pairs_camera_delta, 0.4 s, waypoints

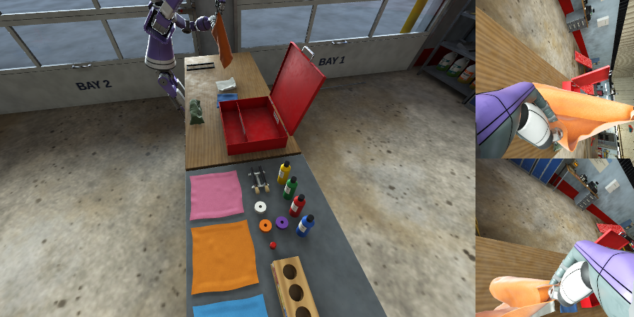R -136 -1077 1480, -13 72 68, 90 37 -22, 0, tips 13 42 123, 17 53 124, 7 45 62, -10 43 56. L -187 -1070 1674, -29 62 -73, -77 -60 -21, 0, tips 16 -40 123, 18 -54 124, 6 -45 63, -10 -43 55. Base. Camera 1734, -2 -64 -76

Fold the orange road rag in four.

R: position x=+1 y=+20 z=+1 rotation rx=+3.0 ry=+5.0 rz=+0.6 thumb thumb_x=+4 thumb_y=+15 thumb_z=-6 index index_x=+3 index_y=-15 index_z=-6 middle middle_x=+0 middle_y=+0 middle_z=+0 ring ring_x=+0 ring_y=-1 ring_z=+0 | L: position x=-2 y=-27 z=-14 rotation rx=+8.5 ry=+9.3 rz=-6.1 grip=+1 thumb thumb_x=+1 thumb_y=-15 thumb_z=-6 index index_x=+2 index_y=+15 index_z=-7 middle middle_x=+0 middle_y=+0 middle_z=+0 ring ring_x=+0 ring_y=+1 ring_z=+1 | base forward=+0 left=+0 turn_left=+0.0
